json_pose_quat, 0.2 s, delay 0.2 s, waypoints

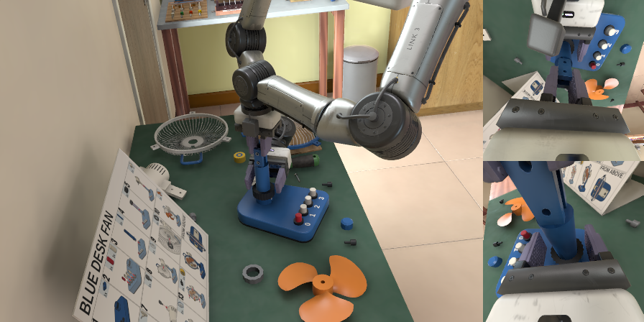R 322 -25 88, 79 56 -25, 58 -82 -1, 67. L 322 -28 192, -1 -1 -100, -46 89 0, 21. Base. Camera 898 770 812, -45 -70 -55, -80 59 -9
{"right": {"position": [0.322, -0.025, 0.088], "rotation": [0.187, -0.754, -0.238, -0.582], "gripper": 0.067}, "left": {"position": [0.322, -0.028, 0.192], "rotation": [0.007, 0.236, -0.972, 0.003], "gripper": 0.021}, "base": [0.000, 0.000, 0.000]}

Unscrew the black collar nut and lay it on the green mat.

{"right": {"position": [0.322, -0.025, 0.086], "rotation": [-0.047, -0.792, 0.066, -0.605], "gripper": 0.027}, "left": {"position": [0.324, -0.026, 0.189], "rotation": [0.000, 0.239, -0.971, 0.002], "gripper": 0.000}}
